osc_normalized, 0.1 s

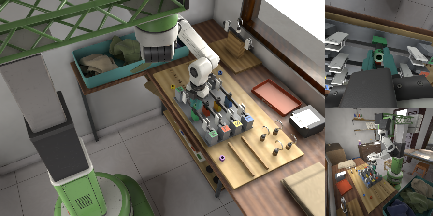R 531 29 123, -1 0 -100, -40 92 0, 21. Base. Camera -27 -802 1223, 28 60 -75, 90 -44 -2

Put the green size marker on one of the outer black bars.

[0.000, 0.001, -0.011, 0.000, 0.000, 0.000, 1.00, 0.000, 0.000, 0.000]
